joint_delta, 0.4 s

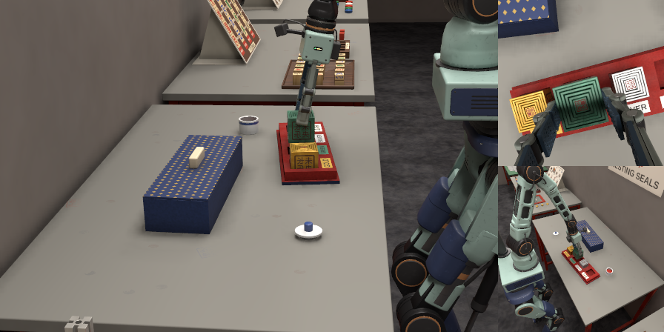R joints -20 17 -14 139 16 13 -15, 393 47 121, 20 2 -98, 13 -99 0, 57. Torso joints 388. Base. Camera 281 1691 614, 13 -93 -35, -99 -13 -3

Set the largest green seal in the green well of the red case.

R523516525504519480483491 B500500500
